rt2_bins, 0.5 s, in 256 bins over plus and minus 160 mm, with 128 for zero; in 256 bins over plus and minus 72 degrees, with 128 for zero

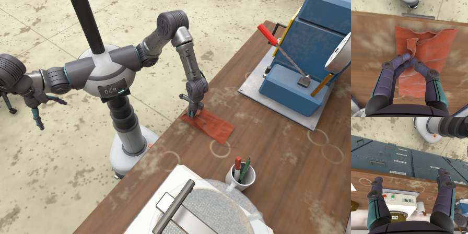R 240 -200 224, 13 13 -98, -71 71 0, 83, tips 0 -50 96, 8 49 97, -8 49 97. L 323 264 38, 1 -1 -100, -46 89 -1, 0, tips 0 7 97, 8 -4 98, -8 -2 98. Camera 709 -7 738, -49 24 -84, 43 90 1

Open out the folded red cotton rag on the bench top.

0 128 128 128 128 128 128 0 128 128 128 128 128 128 128 128 128 126 132 137 129 128 128 255 128 120 123 128 134 124 128 134 124
